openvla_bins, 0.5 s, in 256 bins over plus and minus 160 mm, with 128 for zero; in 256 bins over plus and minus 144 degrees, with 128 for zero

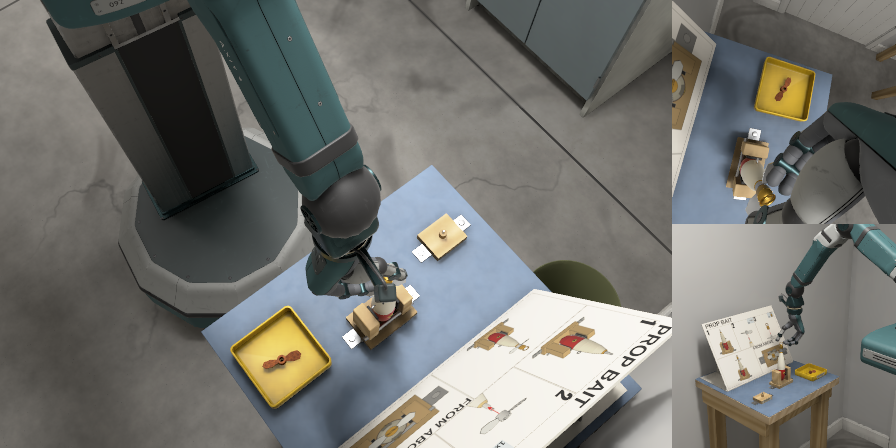R 45 75 876, 61 22 76, -78 34 53, 21, tips 16 8 125, 20 43 118, 5 44 116. Camera 1022, -2 -39 -92

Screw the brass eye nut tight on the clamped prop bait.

139 137 124 127 108 81 57 128 128 128 128 128 128 128 128 128
